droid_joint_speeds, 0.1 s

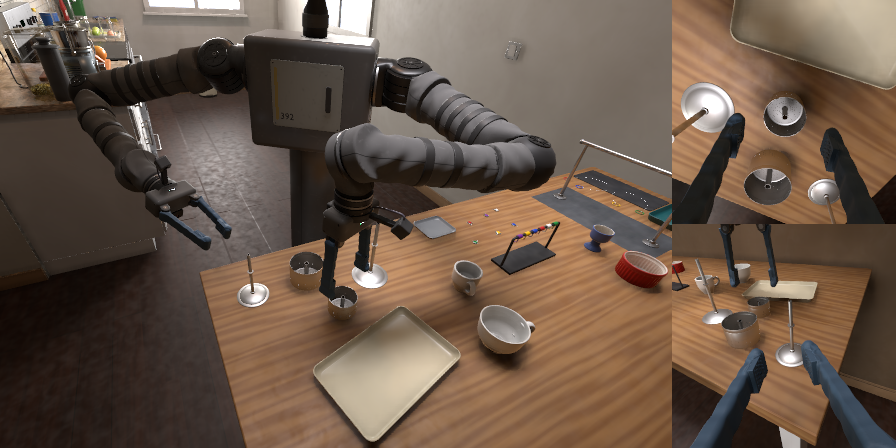R joints 41 75 -72 130 -52 12 -80, 423 -121 99, 38 87 -30, 92 -37 9, 40. L joints 78 42 -77 112 -137 121 -96, 475 170 96, -1 0 -100, 84 -54 -1, 86. Camera 946 204 553, -81 -10 -58, -17 98 6

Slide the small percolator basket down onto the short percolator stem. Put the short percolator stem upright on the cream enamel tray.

[-0.19, -0.12, -0.01, 0.02, 0.21, -0.45, 0.14, 0.68, -0.10, -0.01, 0.01, -0.01, -0.06, -0.04, 0.17, 0.31]
